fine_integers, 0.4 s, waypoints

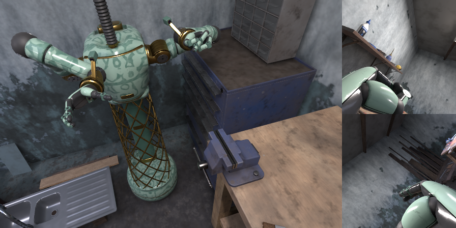R 495 -56 1242, 87 48 12, 49 -87 -2, 81, tips 13 -10 103, 18 89 104, 3 90 105. L 413 225 1288, 84 -53 -4, -51 -78 -35, 0, tips 26 -46 75, 14 -42 105, 4 -37 72. Camera 873 64 1524, -72 12 -68, 25 96 -9
49467,-5582,124177,-18061,-4470,-20244,8060,1258,-1032,10331,1784,8896,10429,337,8961,10529,41251,22469,128843,19368,-9662,20792,0,2616,-4570,7520,1447,-4184,10510,428,-3732,7218

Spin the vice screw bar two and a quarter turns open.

49472,-5590,124176,-18044,-4464,-20255,8060,1258,-1031,10331,1784,8896,10429,337,8961,10529,41247,22474,128844,19365,-9676,20810,603,4348,-2171,9280,1478,-4051,10440,388,-4988,8672
